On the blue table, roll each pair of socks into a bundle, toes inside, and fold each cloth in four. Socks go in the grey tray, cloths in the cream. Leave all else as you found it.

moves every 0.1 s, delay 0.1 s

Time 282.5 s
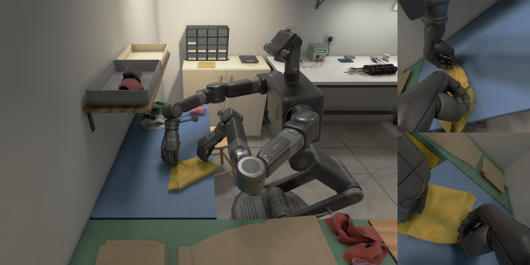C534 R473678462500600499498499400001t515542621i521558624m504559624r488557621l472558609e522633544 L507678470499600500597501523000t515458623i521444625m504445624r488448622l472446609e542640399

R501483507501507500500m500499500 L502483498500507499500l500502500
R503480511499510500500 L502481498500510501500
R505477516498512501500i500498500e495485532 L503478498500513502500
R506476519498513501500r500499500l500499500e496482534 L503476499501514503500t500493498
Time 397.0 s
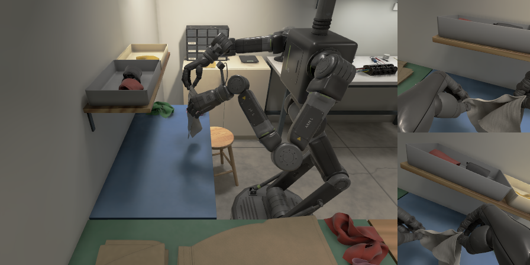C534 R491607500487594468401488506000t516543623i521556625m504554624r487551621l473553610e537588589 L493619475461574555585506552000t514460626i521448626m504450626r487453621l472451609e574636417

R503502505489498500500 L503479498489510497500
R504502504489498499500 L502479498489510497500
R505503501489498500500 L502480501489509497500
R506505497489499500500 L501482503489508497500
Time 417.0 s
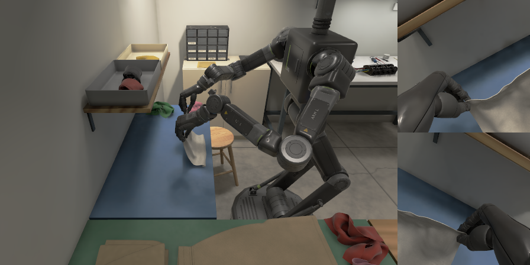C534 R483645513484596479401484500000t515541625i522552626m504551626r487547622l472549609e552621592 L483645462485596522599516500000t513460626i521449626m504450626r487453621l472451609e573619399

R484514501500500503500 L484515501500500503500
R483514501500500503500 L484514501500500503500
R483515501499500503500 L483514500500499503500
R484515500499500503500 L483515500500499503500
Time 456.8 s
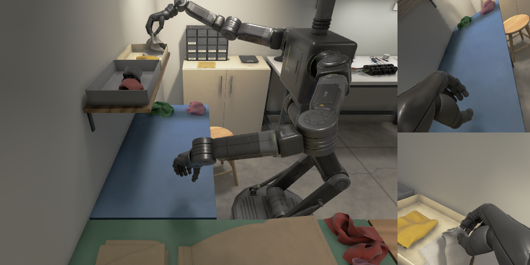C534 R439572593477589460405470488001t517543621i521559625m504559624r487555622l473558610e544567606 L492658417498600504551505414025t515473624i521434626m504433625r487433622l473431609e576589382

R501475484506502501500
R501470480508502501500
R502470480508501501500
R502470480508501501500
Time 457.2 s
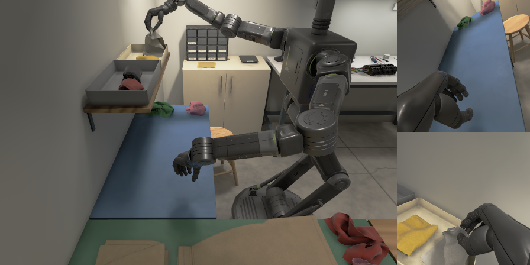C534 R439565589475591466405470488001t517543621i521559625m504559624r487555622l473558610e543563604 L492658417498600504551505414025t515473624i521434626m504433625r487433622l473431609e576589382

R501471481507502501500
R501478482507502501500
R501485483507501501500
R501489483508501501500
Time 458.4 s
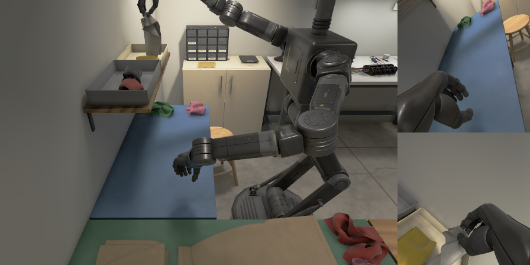C534 R438543566471596501406472484001t517543621i521559625m504559624r487555622l473558610e540545584 L492658416498600504551505414025t515473624i521434626m504433625r487433622l473431609e576589382

R502490485507501501500
R502493491
hold
R502499503500500500500
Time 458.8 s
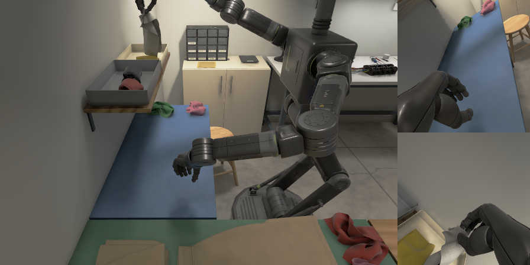C534 R438540559471595510405473483001t517543621i521559625m504559624r487555622l473558610e540541576 L492658416498600504551505414025t515473624i521434626m504433625r487433622l473431609e576589382

hold
hold
hold
hold
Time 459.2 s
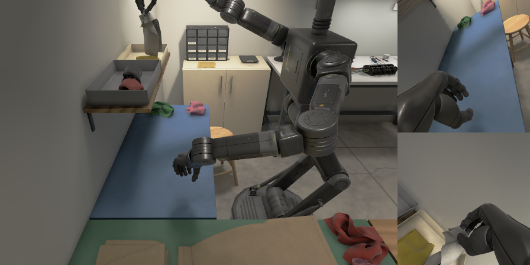C534 R438540560471595510405473483001t517543621i521559625m504559624r487555622l473558610e540541575 L492658417498600504551505414025t515473624i521434626m504433625r487433622l473431609e576589382

hold
hold
hold
hold
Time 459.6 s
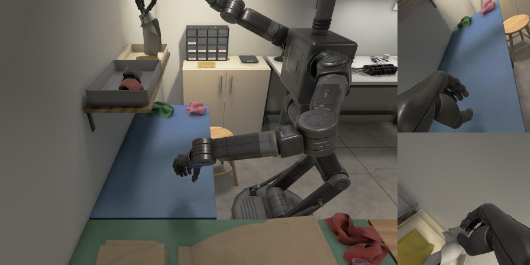C534 R438539559471595510405473483001t517543621i521559625m504559624r487555622l473558610e540541575 L492658416498600504551505414025t515473624i521434626m504433625r487433622l473431609e576589382

hold
hold
hold
hold
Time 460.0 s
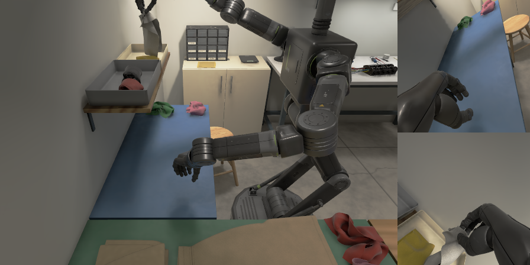C534 R438539559471595510405473483001t517543621i521559625m504559624r487555622l473558610e540541575 L492658416498600504551505414025t515473624i521434626m504433625r487433622l473431609e576589382

hold
hold
R504499502 B502500500
R507499502 B505500500
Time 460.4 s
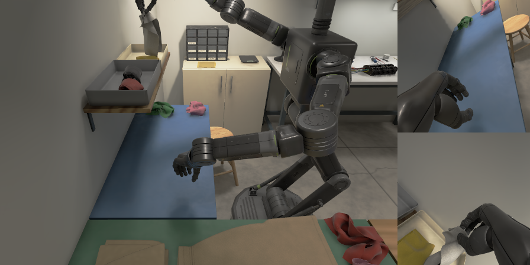C534 R438539559471595510405473483001t517543621i521559625m504559624r487555622l473558610e540541575 L492658416498600504551505414025t515473624i521434626m504433625r487433622l473431609e576589382

R508500502e501503515 B508500500
R510500501 B510500500
R513500501 B512500500
R515500501 B514500500
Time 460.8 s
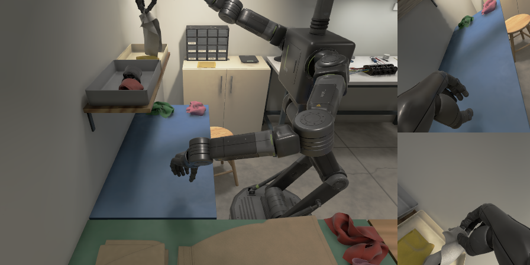C534 R438539559470595510405472483001t517543621i521559625m504559624r487555622l473558610e537542581 L489658416498600504551505414025t515473624i521434626m504433625r487433622l473431609e573589383

R516499502 B514500500
R515498502 B513500500
R514498501 B512500500
R513498501 B510500500
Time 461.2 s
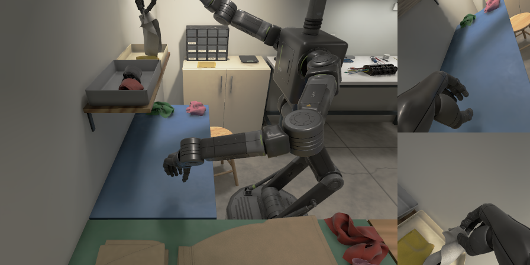C534 R438540559471595510405473483001t517543621i521559625m504559624r487555622l473558610e532545589 L483658416498600504551505414025t515473624i521434626m504433625r487433622l473431609e567589382

R510499501 B507500500
R507499502 B504500500
hold
hold
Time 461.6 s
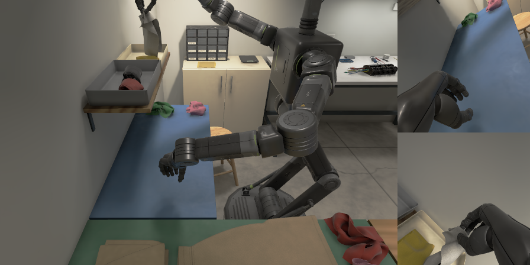C534 R438540559471595510405473483001t517543621i521559625m504559624r487555622l473558610e530546593 L479658416498600504551505414025t515473624i521434626m504433625r487433622l473431609e564589382

hold
R501499501
hold
hold
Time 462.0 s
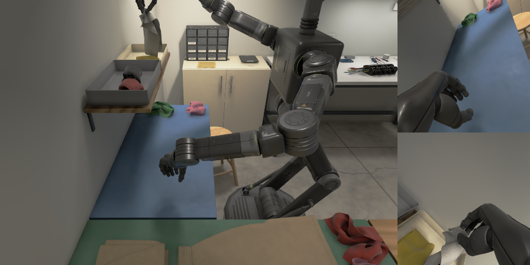C534 R439539559471595510405473483001t517543621i521559625m504559624r487555622l473558610e530546593 L480658416498600504551505414025t515473624i521434626m504433625r487433622l473431609e564589382

hold
hold
hold
hold
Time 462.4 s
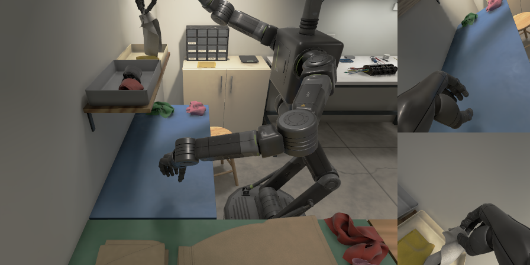C534 R438540559471595510405473483001t517543621i521559625m504559624r487555622l473558610e530546592 L480658416498600504551505414025t515473624i521434626m504433625r487433622l473431609e564589382

hold
R498501502499498499500
R495502503499496499500
R494502503499495499500
R494502503499495498500
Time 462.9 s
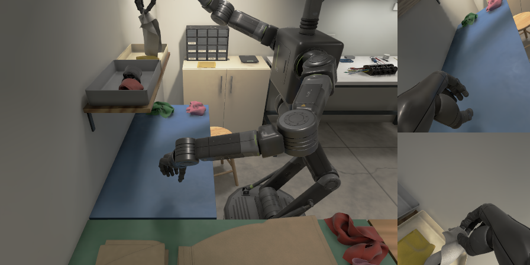C534 R437540560471595509406474480001t517543621i521559625m504559624r487555622l473558610e530546592 L480658416498600504551505414025t515473624i521434626m504433625r487433622l473431609e564589382

R494502503499495498500
R494501503499495499500
R494501503499495499500
R494502504499495498500
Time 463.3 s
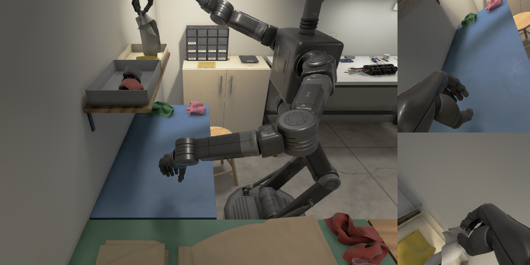C534 R434541560474596505407476473001t517543621i521559625m504559624r487555622l473558610e529545588 L480658416498600504551505414025t515473624i521434626m504433625r487433622l473431609e564589382

R494502503499495498500
R495502503499496499500
R498504503499497499500
R500507504
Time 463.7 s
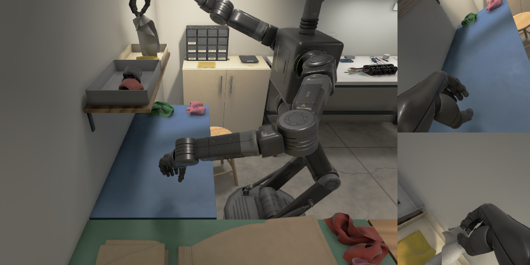C534 R431543561476597502408478467001t517543621i521559625m504559624r487555622l473558610e528543583 L480658416498600504551505414025t515473624i521434626m504433625r487433622l473431609e564589382

R501509504499500499500
R501509505499500498500
R501507508499500498500
R501506511499500498500
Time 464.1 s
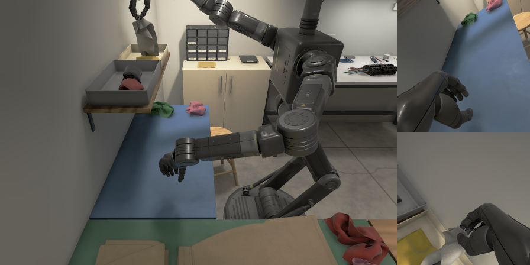C534 R430547562478598500408480466001t517543621i521559625m504559624r487555622l473558610e527545583 L480658416498600504551505414025t515473624i521434626m504433625r487433622l473431609e564589382

R502505513498501498500
R502505513
R501505513498500499500
R500505513498500499500
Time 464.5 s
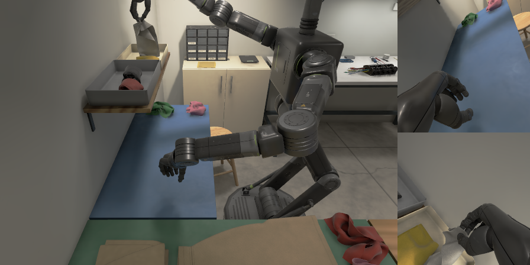C534 R430549566481598499407481467001t517543621i521559625m504559624r487555622l473558610e527546585 L480658416498600504551505414025t515473624i521434626m504433625r487433622l473431609e564589382

R501508515498501498500
R501511517497501498500
R501513519497501498500
R501514520497501498500
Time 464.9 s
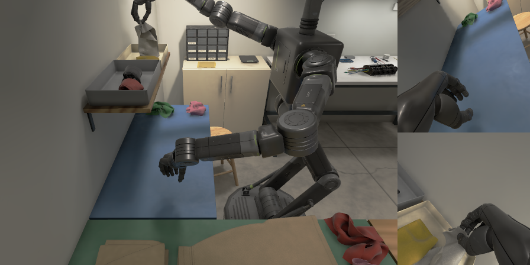C534 R430553572483598495407483468001t517543621i521559625m504559624r487555622l473558610e527547587 L480658416498600504551505414025t515473624i521434626m504433625r487433622l473431609e564589382

R501514519497501497500
R501513518497502497500
R501513515498502498500
R501514513498502499500
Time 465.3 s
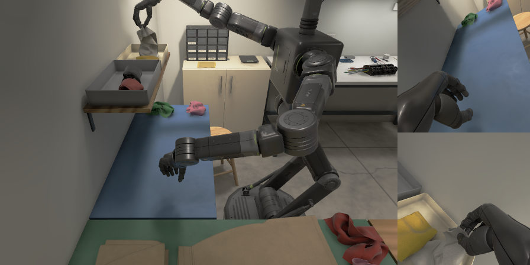C534 R429559579487599492406485470001t517543621i521559625m504559624r487555622l473558610e527549589 L480658416498600504551505414025t515473624i521434626m504433625r487433622l473431609e564589382

R501515512498501499500l500499500
R502514511498501499500
R502515511498502498500
R502514511498502498500
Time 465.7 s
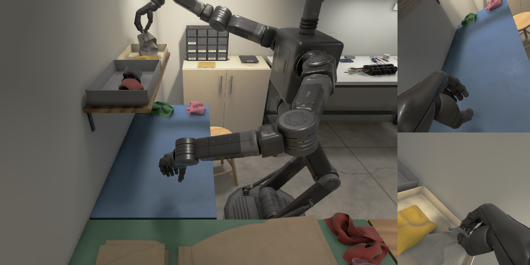C534 R429566585489599489405486473001t517543621i521559625m504559624r487555622l473557610e527554593 L480658416498600504551505414025t515473624i521434626m504433625r487433622l473431609e564589382

R501514511498502499500
R501513510498501499500
R502508507
hold
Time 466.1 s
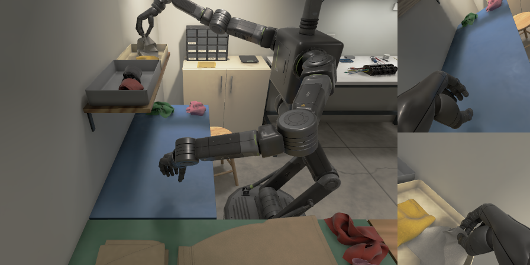C534 R429572589491599486404488476001t517543621i521559625m504559624r487555622l473557610e527557595 L480658416498600504551505414025t515473624i521434626m504433625r487433622l473431609e564589382

hold
Rt500506498
hold
hold
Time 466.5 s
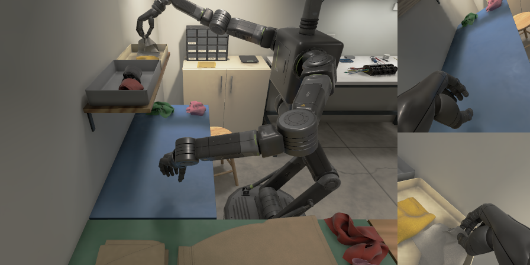C534 R429573590491599486404488476001t517543621i521559625m504559624r487555622l473557610e527557595 L480658416498600504551505414025t515473624i521434626m504433625r487433622l473431609e564589382

R502499500
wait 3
R505483492500500503500
R507467483501500506500
R508460480502500507500e505490506
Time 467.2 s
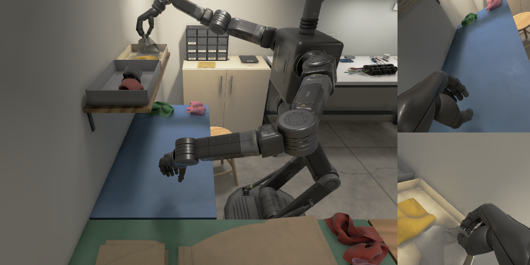C534 R429571588490598486404486476001t517543621i521559625m504559624r487555622l473557610e528558597 L480658416498600504551505414025t515473624i521434626m504433625r487433622l473431609e564589382

R507460479501500507500
R507460479501500506500
R507462479501500506500
R505468478501499505500
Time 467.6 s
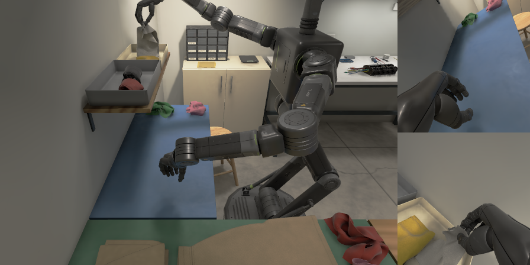C534 R431556580481597488405478476001t517543621i521559625m504559624r487555622l473557610e530553598 L480658416498600504551505414025t515473624i521434626m504433625r487433622l473431609e564589382

R504473478501499504500
R504476478501500504500
R505476478501500504500
R505476478502500503500
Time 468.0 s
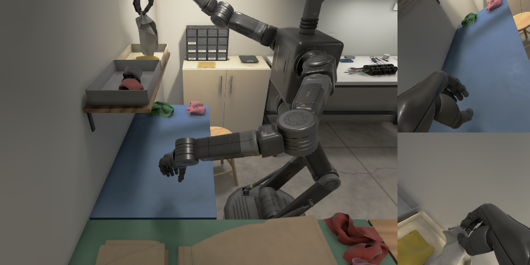C534 R433542569473596490407472475001t517543621i521559625m504559624r487555622l473557610e529548593 L480658416498600504551505414025t515473624i521434626m504433625r487433622l473431609e564589382

R504478478501500503500
R503487478
R502496480500499500500m500497499
R502500480
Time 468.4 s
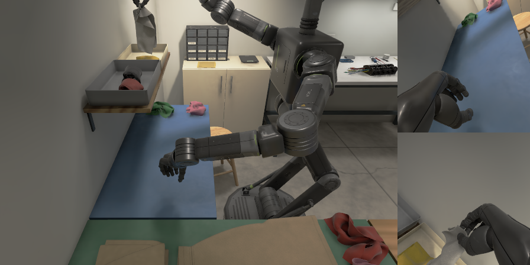C534 R434533559470595491409468474001t517543621i521559625m504559624r487555622l473557610e529543588 L480658416498600504551505414025t515473624i521434626m504433625r487433622l473431609e564589382

R502500480
R502501480
R503500480501499500500
R503500480
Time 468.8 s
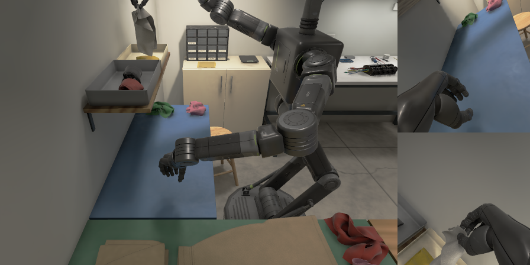C534 R434534550470595491409469473001t517543621i521559625m504558625r487555622l473557610e528543583 L480658416498600504551505414025t515473624i521434626m504433625r487433622l473431609e564589382

R502500479500499499500
R502500480e500494487
R502501481
R502504488500500500500
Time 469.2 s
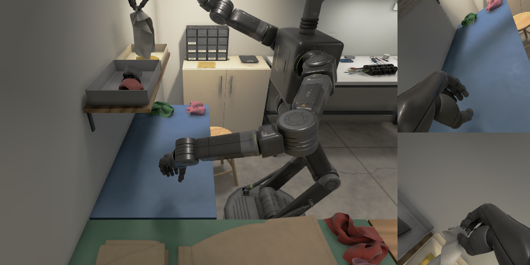C534 R434534540472595491409470472001t517543621i521559625m504558625r487555622l473557610e527542578 L480658416498600504551505414025t515473624i521434626m504433625r487433622l473431609e564589382

R501509494500499499500
R500511499500499498500
R500511501
R500511507500499499500
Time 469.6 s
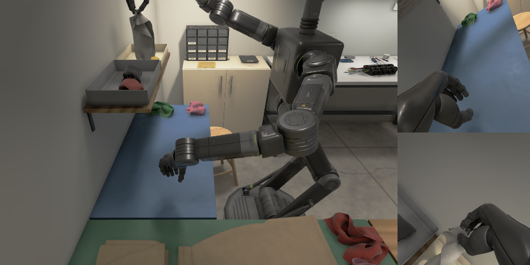C534 R434537536473596491409471471001t517543621i521559625m504558625r487555622l473557610e527543577 L480658416498600504551505414025t515473624i521434626m504433625r487433622l473431609e564589382

R500512515499499498500
R499513519498500497500
R499513520498500497500
R500511522498500498500
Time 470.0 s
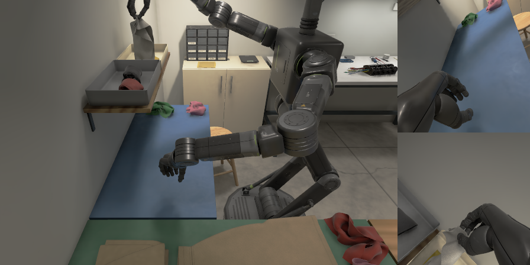C534 R433543541476597490408474471001t517543621i521559625m504558625r487555622l473557610e526547581 L480658416498600504551505414025t515473624i521434626m504433625r487433622l473431609e564589382

R500507524498500499500
R500506525497499499500
R499506524497499498500
R499505525498500498500
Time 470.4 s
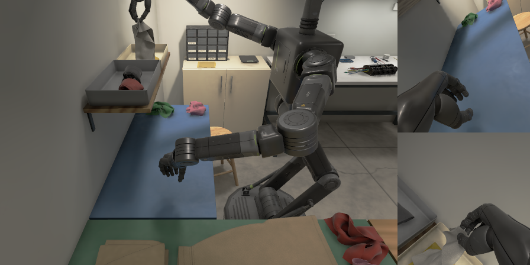C534 R433548550479597487407475471001t517543621i521559625m504558625r487555622l473557610e526550586 L480658416498600504551505414025t515473624i521434626m504433625r487433622l473431609e564589382

R500503524498501499500
R501502524
R501503525499501500500
R500503525498500500500
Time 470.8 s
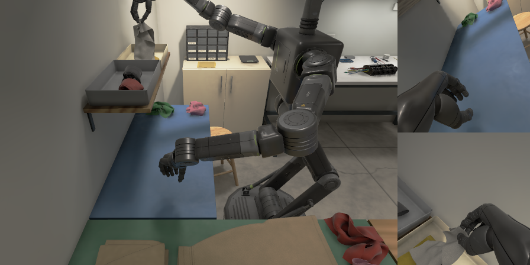C534 R432550560480597484407476472001t517543621i521559625m504558624r487555622l473557610e527552590 L480658416498600504551505414025t515473624i521434626m504433625r487433622l473431609e564589382

R500503523498500500500
R501501514
hold
R502499501
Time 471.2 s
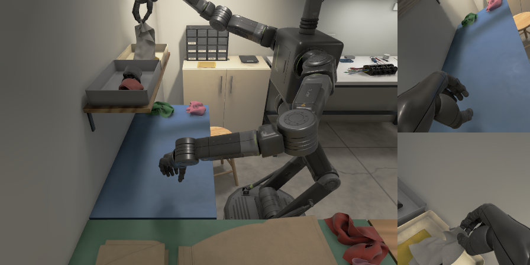C534 R431551568480596482407476473001t517543621i521559625m504558624r487555622l473557610e528553593 L480658416498600504551505414025t515473624i521434626m504433625r487433622l473431609e564589382

hold
hold
hold
hold
R501500508
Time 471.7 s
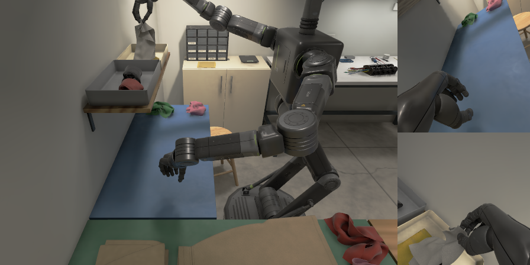C534 R432551568480596482407476473001t517543621i521559625m504558624r487555622l473557610e528553593 L480658416498600504551505414025t515473624i521434626m504433625r487433622l473431609e564589382

R501501515500501500500
R501501518
R501501518499501501500
R501501517
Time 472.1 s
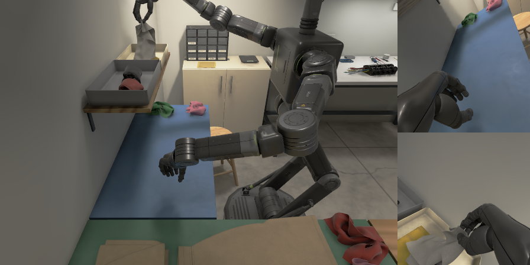C534 R431552573480596482406476474001t517543621i521559625m504558625r487555622l473557610e528553595 L480658416498600504551505414025t515473624i521434626m504433625r487433622l473431609e564589382

R501502517500501501500
R501502518
R501502518500501501500
R502501517
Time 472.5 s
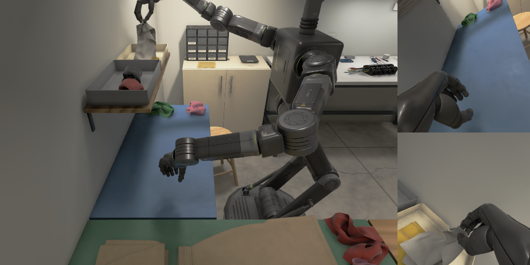C534 R431553580479596482406475475001t517543621i521559625m504558625r487555622l473557610e529553597 L480658416498600504551505414025t515473624i521434626m504433625r487433622l473431609e564589382

R502502517500501501500
R501502517
R501502516500501501500
R501500510
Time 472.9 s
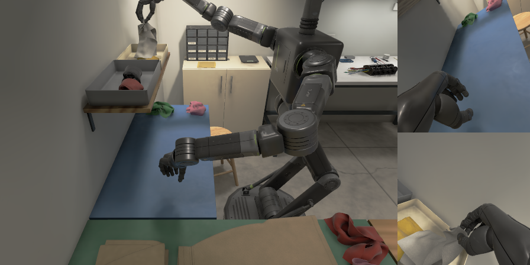C534 R431554587478596482406474476001t517543621i521559625m504558625r487555622l473557610e530554599 L480658416498600504551505414025t515473624i521434626m504433625r487433622l473431609e564589382

hold
hold
hold
hold
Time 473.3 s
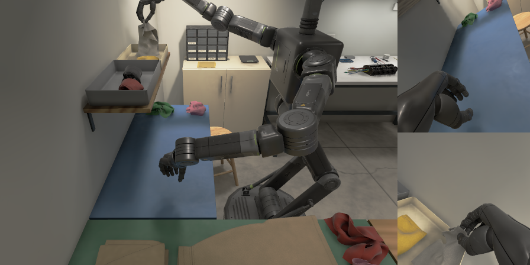C534 R431555590477596482407473477001t517543621i521559625m504558624r487555622l473557610e530554600 L480658416498600504551505414025t515473624i521434626m504433625r487433622l473431609e564589382

hold
hold
hold
hold
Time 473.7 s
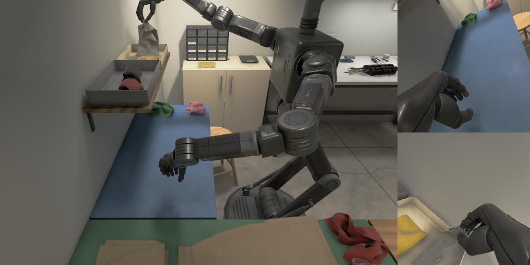C534 R431555590477596482406473477001t517543621i521559625m504558624r487555622l473557610e530554600 L480658416498600504551505414025t515473624i521434626m504433625r487433622l473431609e564589382

hold
hold
R502497500
R505485497499501501500e504493500
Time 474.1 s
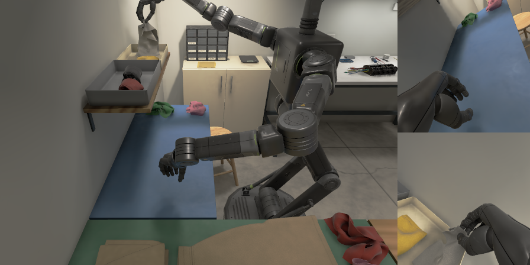C534 R431554590477596482406473477001t517543621i521559625m504558624r487555622l473557610e530554600 L480658416498600504551505414025t515473624i521434626m504433625r487433622l473431609e564589382

R508473493500502503500e505489502
R510466492500502505500
R510466491500501504500
R510466491500501504500
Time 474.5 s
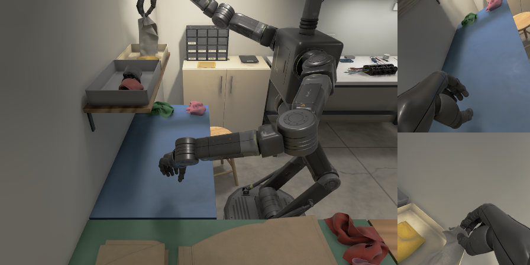C534 R432545587473595483407469479001t517543621i521559625m504558625r487555622l473557610e532550601 L480658416498600504551505414025t515473624i521434626m504433625r487433622l473431609e564589382

R511468491500502504500
R519475489500502503500
R529481487501502501500
R534485486501502500500
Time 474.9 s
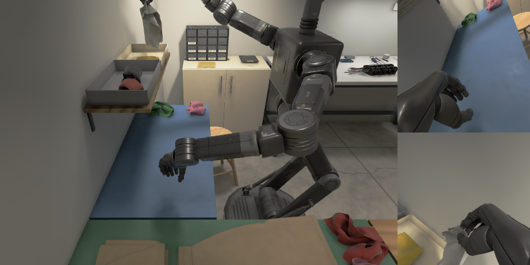C534 R437532582467593484408465481001t517543621i521559625m504558625r487555622l473557610e534546602 L480658416498600504551505414025t515473624i521434626m504433625r487433622l473431609e564589382

R535486486501502500500
R534494485501502499500e510503516
R533502485501501498500e510505516
R533506485501501498500e509506515
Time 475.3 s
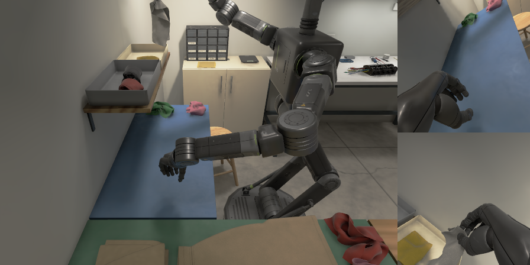C534 R452528576467593487408465484001t517543621i521559625m504558625r487555622l473557610e538548609 L480658416498600504551505414025t515473624i521434626m504433625r487433622l473431609e564589382

R534507485501501498500
R534506485501500498500
R534506485501500497500
R533506485501501497500
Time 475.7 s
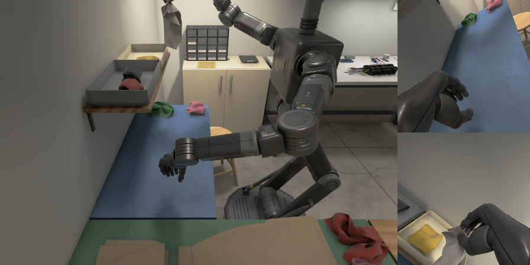C534 R466531569469594489407467484001t517543621i521559625m504558625r487555622l473557610e542551616 L480658416498600504551505414025t515473624i521434626m504433625r487433622l473431609e564589382

R531508486501501498500
R522518486501500498500
R512529487501500497500
R507536487502500497500
